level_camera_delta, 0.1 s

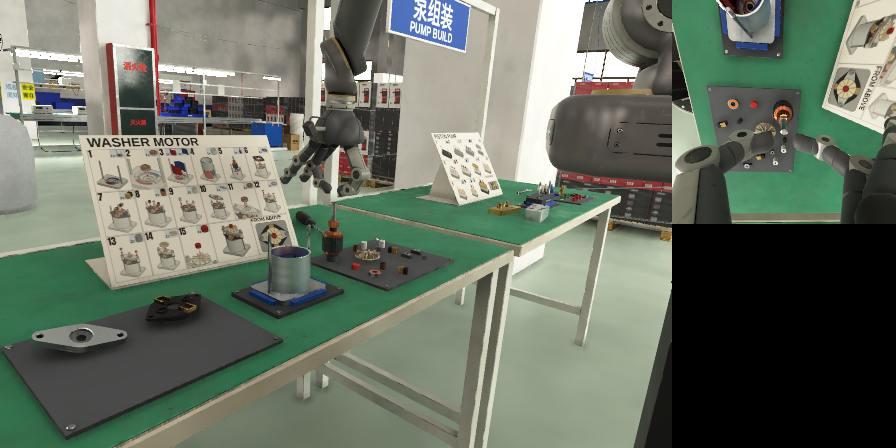R 4 173 969, -2 100 2, -74 -3 67, 22, tips 0 -24 158, 30 125 156, 0 22 160, -30 125 157. Base. Camera 328, 1 24 97, 100 -5 0

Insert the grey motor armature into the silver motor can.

R501503504500500500501t500500500i500500500m500500500r500500500 B500500500
